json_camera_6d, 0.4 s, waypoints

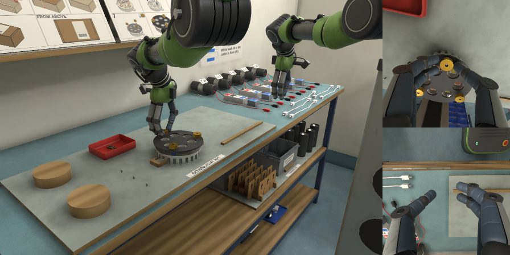R 326 -123 1080, 0 93 37, -59 30 -75, 36, tips 0 -27 146, 12 26 147, -12 26 147. L -83 4 912, -2 94 35, 57 -27 77, 26, tips 0 22 146, 12 -21 146, -12 -21 146. Base. Camera 425, 0 -93 -38
{"right": {"position": [0.326, -0.123, 1.080], "rotation": [0.811, 0.218, -0.543, -0.586, 0.300, -0.753], "gripper": 0.036, "thumb": [0.000, -0.027, 0.146], "index": [0.012, 0.026, 0.147], "middle": [-0.012, 0.026, 0.147]}, "left": {"position": [-0.083, 0.004, 0.912], "rotation": [-0.819, -0.213, 0.533, 0.574, -0.272, 0.772], "gripper": 0.026, "thumb": [0.000, 0.022, 0.146], "index": [0.012, -0.021, 0.146], "middle": [-0.012, -0.021, 0.146]}, "base": [0.000, 0.000, 0.000]}

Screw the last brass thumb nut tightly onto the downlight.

{"right": {"position": [0.326, -0.123, 1.080], "rotation": [0.811, 0.219, -0.543, -0.586, 0.300, -0.753], "gripper": 0.036, "thumb": [0.000, -0.028, 0.146], "index": [0.012, 0.026, 0.147], "middle": [-0.012, 0.027, 0.147]}, "left": {"position": [-0.084, 0.003, 0.914], "rotation": [-0.972, 0.087, -0.218, -0.234, -0.352, 0.906], "gripper": 0.019, "thumb": [0.000, 0.021, 0.145], "index": [0.012, -0.013, 0.147], "middle": [-0.012, -0.013, 0.146]}, "base": [0.000, 0.000, 0.000]}
